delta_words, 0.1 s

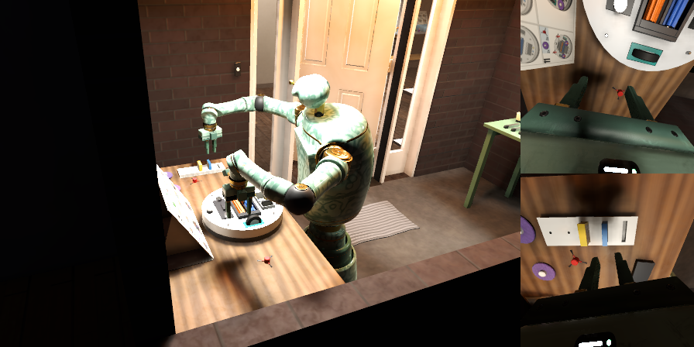R -232 891 1837, 0 100 -1, 84 1 55, 28. L -58 844 1217, 0 100 0, 93 0 37, 68. Base. Camera 1022, 1 49 87, 100 -3 0

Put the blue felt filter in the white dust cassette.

R left 13 down 32 away 19 tipaway 1 cw 9 B500500500
